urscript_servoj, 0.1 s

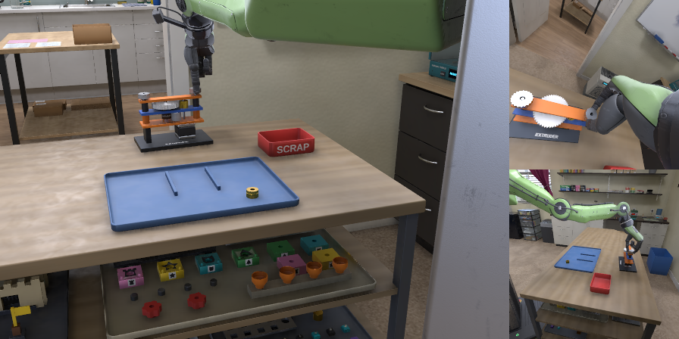R joints 51 29 43 -72 34, 642 -501 990, -8 8 -99, 59 -80 -11, 10, tips 15 29 124, 15 64 125, 6 43 67, -10 40 59. Torso joints 810. Base. Camera -135 445 1245, 51 -78 -36, -84 -54 -1
servoj([0.8920, 0.4993, 0.7453, -1.2546, 0.6019])
rq_move(228)
set_thumb([0.015, 0.029, 0.124])
set_index([0.015, 0.064, 0.125])
set_middle([0.006, 0.043, 0.067])
set_ring([-0.010, 0.040, 0.059])
set_torso([0.810])
set_base([0.000, 0.000, 0.0000])

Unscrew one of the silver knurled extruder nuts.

servoj([0.8964, 0.4808, 0.7436, -1.2100, 0.1840])
rq_move(255)
set_thumb([0.017, 0.044, 0.120])
set_index([0.017, 0.051, 0.122])
set_middle([0.006, 0.043, 0.064])
set_ring([-0.010, 0.041, 0.057])
set_base([0.000, 0.000, 0.0004])
